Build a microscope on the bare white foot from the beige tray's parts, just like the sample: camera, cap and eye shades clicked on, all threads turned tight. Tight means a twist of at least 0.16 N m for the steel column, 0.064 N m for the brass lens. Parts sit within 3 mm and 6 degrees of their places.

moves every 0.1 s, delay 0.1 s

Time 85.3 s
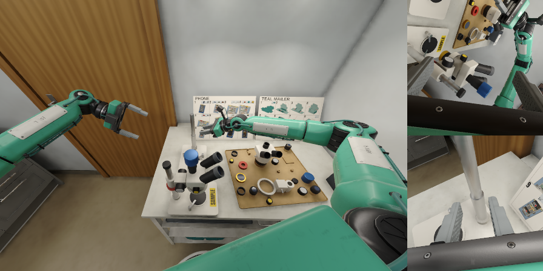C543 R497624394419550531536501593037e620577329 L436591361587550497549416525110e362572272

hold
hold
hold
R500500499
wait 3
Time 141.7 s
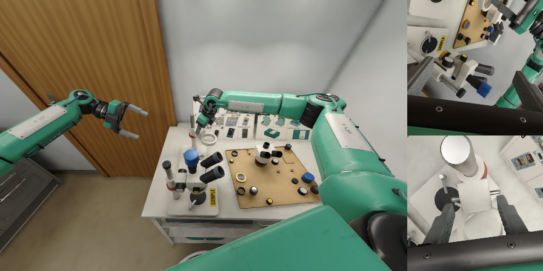C543 R495621392470594517551500586059e597561344 L436591361587550497549416525110e362572272

R500498498
hold
R501499499500500500494
R507494498499501500500
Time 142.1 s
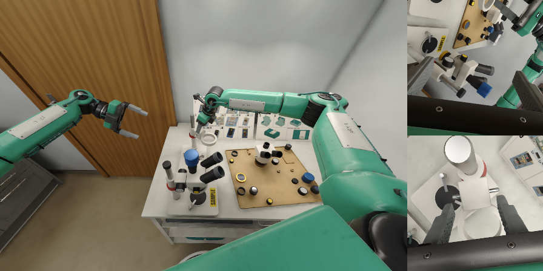C543 R496619392471594517551500586059e597560344 L436591361587550497549416525110e362572272

R517486495497503500500
R531486493494507499500
R545495493491511498500
R552502493488514498500
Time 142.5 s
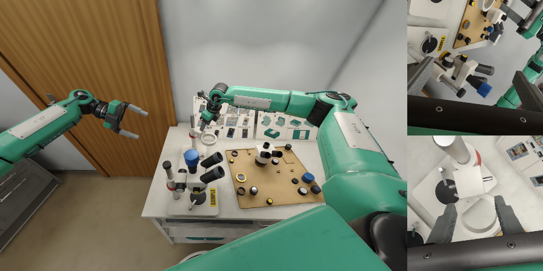C543 R505615390473595513557505582053e606559340 L436591360587550497549416525110e362572272

R553504493487514498500
R553503493487515498500e526499483 Le502501502
R553503492488515498500e525498483
R553502492488514498500
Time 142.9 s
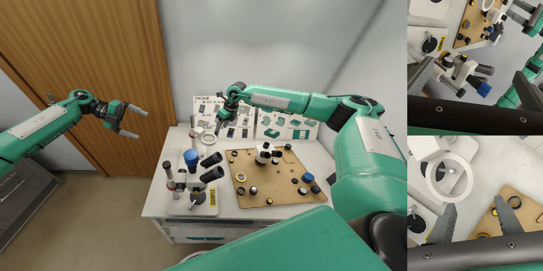C543 R528617388477597501573517566053e618558332 L436591361587550497549416525110e362571272

R553503492487514498500
R552503493487514497500
R552503493488514497500
R553503492488515497500
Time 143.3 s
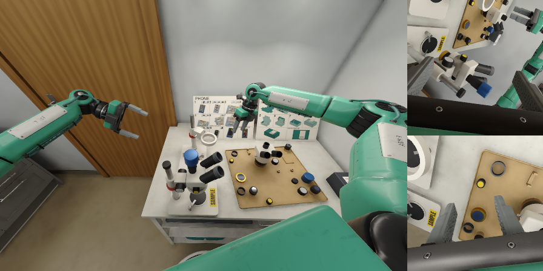C543 R547618386479597489584524548053e625559327 L436591361587550497549416525110e362572272

R552502492487514498500
R551502492487514498500
R551502492488514497500
R551502492488515497500e509499491
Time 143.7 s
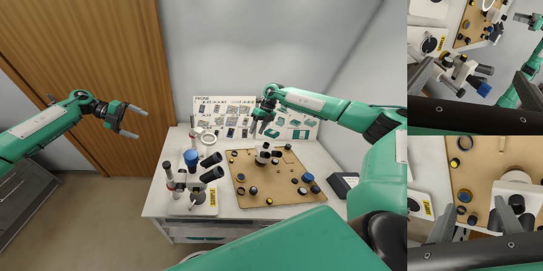C543 R570620383478594475593528524053e633561319 L436591361587550497549416525110e362572272

R551503493487515497500e507499492
R548504493488514497500e504501495
R545507493488514497500
R538512493487513496500
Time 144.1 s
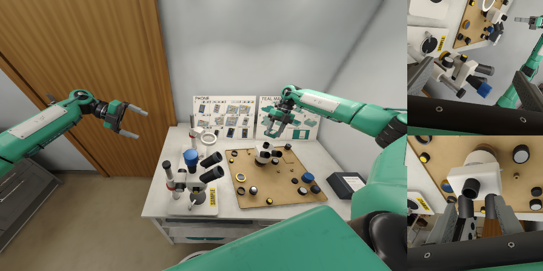C543 R592622381475590463597526498053e637560314 L436591361587550497549417525110e362571272

R533519494487513495500
R524527495488513494500
R515535495488512493500
R507542495488511492500
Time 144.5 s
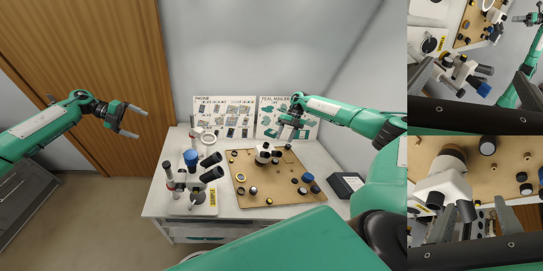C543 R606630380472583452595517475053e636563316 L435591361587550497549417525110e362572272

R501546495488510492500
R498544493491508494500
R496537491496504497500
R497524492499502498500
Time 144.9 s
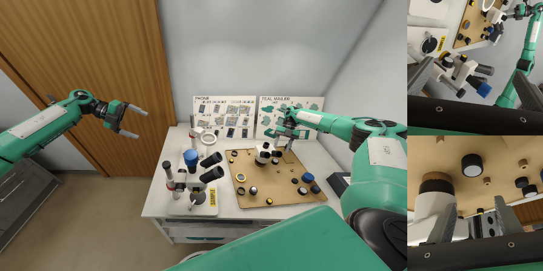C543 R608649378472577442591502459053e628572323 L436591361587550497549417525110e362571272

R498510495
hold
hold
hold
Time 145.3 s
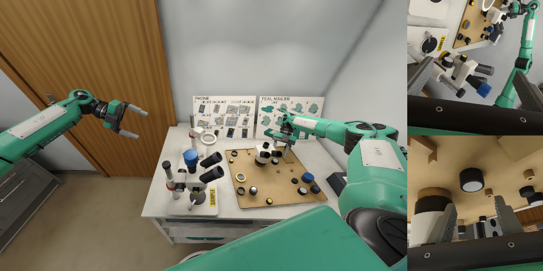C543 R607656376473576442590500457053e627575323 L435591361587550497549416525110e362571272

hold
hold
R499498499
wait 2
R499500498
R498511495e494504506
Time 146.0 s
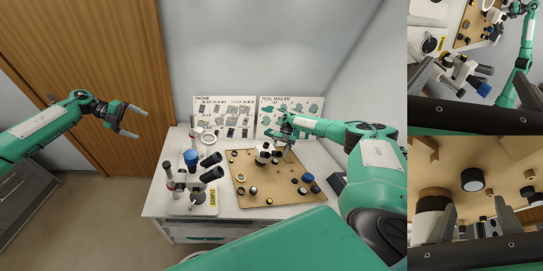C543 R607656376473577442590500457053e627574323 L436591361587550497549416525110e362571272

R497522492
R496524491
R496519492
R498510494
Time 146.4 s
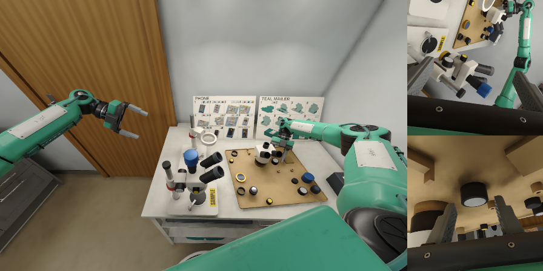C543 R606665374473576442590500457053e626577324 L436591361587550497549417525110e362571272

R499502497
hold
R499498499500500500472
hold
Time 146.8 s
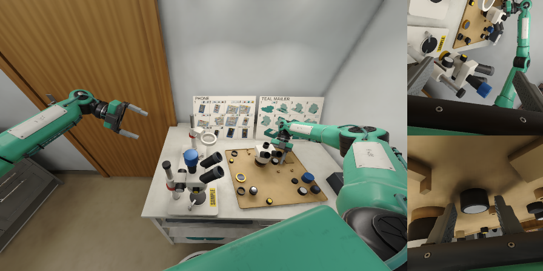C543 R606667373473577442590500457053e626578324 L436591361587550497549416525110e362572272

hold
hold
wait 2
R500484498
R500469496
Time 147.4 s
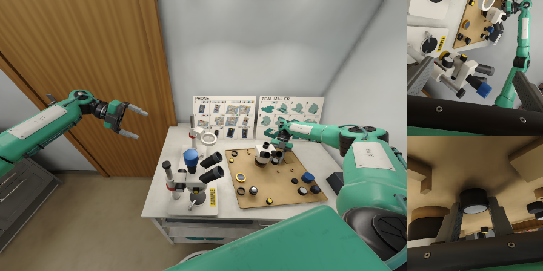C543 R606666373473576442590500457037e626578324 L436591361587550497549416525110e362571272

R503458488501500500500
R506453481
R507449481503500498500
R505447487506499495500
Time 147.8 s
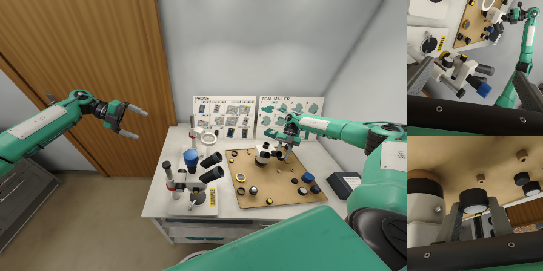C543 R608648368473578443591500457037e635570316 L436591361587550497549416525110e362571272

R500446494509499493500
R494448500511499492500
R480456502513498490500
R466467503514498489500
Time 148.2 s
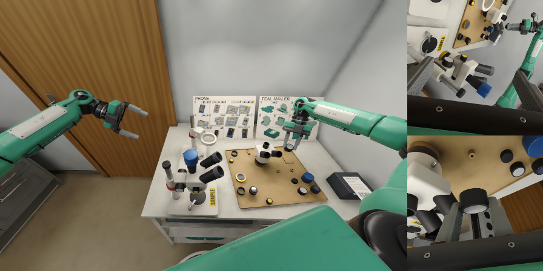C543 R605625366485589457591496459037e645561303 L435591361587550497549416525110e362572272

R454480503514499490500
R448490503513499491500e491494515 Le502500503
R446496503513499492500e487495521
R445498503513499492500e483496525
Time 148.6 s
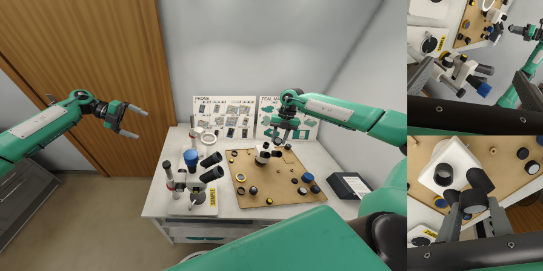C543 R587620367498597474591491459037e644559305 L435591361587550497549417525110e362572272

R446500502512499492500e479497529
R446499502512498493500e476496531
R445499502512498493500e471496534
R444498502512499492500e464495538
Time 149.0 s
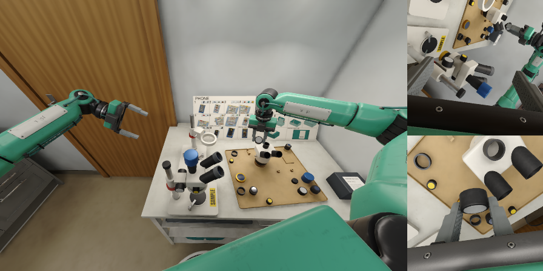C543 R564620368509599492591488459037e636558316 L436591361587550497549417525110e362572272

R445498502512499492500e460495538
R446498502512499492500
R447498501512499492500
R445498501512499492500
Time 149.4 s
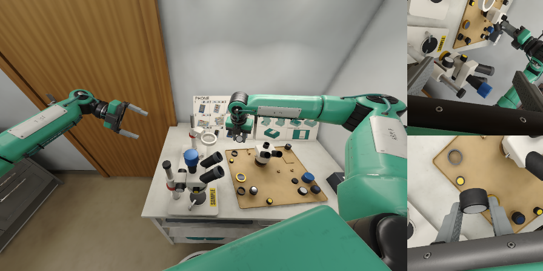C543 R541619370522597510589484458037e620555331 L436591361587550497549416525110e362571272

R445498502512499493500
R446498502512499493500e439496528
R446498502512499492500e435493524
R446497502512499492500
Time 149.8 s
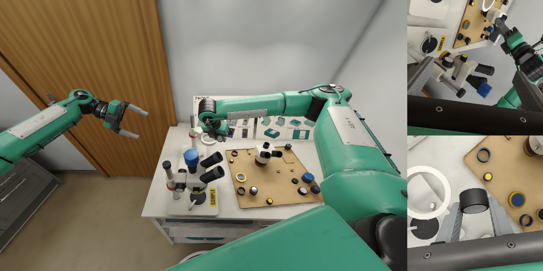C543 R518619370532591527588482456037e595554345 L436591361587550497549416525110e362571272

R446497501512498492500e428489514
R446498501512498492500e424477508
R447501501513499492500e419477501
R450506501514499491500
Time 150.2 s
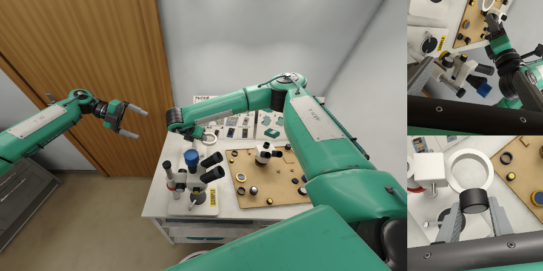C543 R495619371542580543586479454037e565548350 L436591360587550497549416525110e362572272

R464519503514498491500
R481529507513498492500
R500525514508498495500
R512513519503499498500
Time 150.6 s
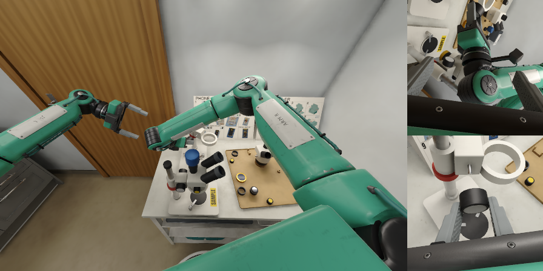C543 R482629375551563559584477452037e538551348 L436591361587550497549416525110e363571272

R512504514
hold
hold
hold
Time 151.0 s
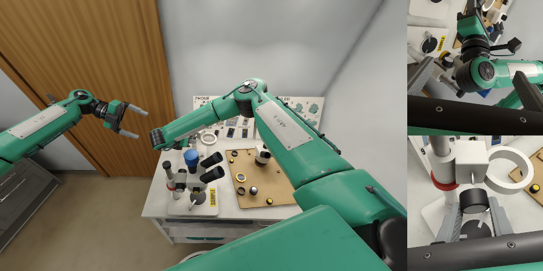C543 R484630379551563559584477452037e539552349 L436591360587550497549416525110e362571272

hold
hold
hold
R503500500
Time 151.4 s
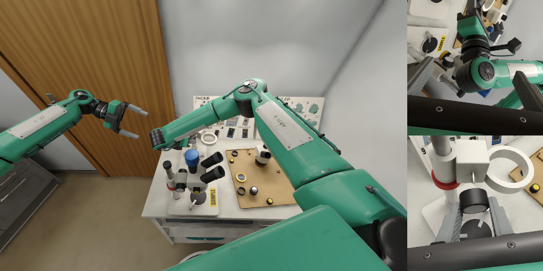C543 R485630379551563559584477452037e539552349 L436591361587550497549416525110e362571272

hold
hold
R502499499
R506499503501499500500
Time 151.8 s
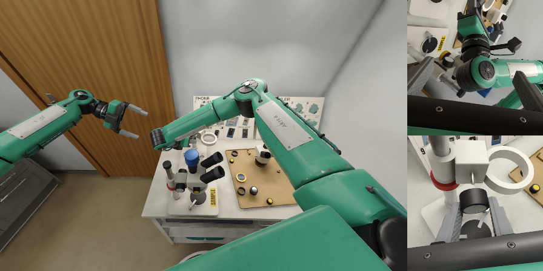C543 R485630379551563559584477452037e539552349 L436591360587550497549416525110e362571272

R510499507501498500500
R509499507
R506498505
R504498503
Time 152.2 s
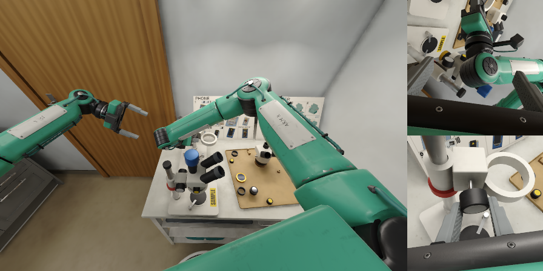C543 R488630382550562560585477453037e542551349 L436591360587550497549416525110e362571272

R503499502
R503499503
R503499504
hold
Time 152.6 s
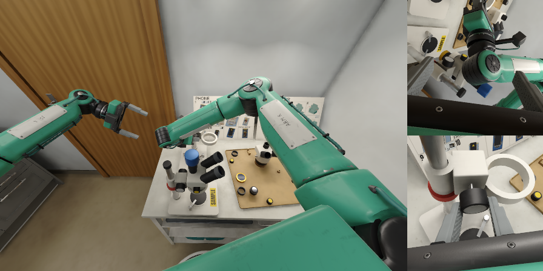C543 R489630383550562560585477453037e543551349 L436591361587550497549416525110e363571272

hold
hold
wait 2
R505499504
R507499509
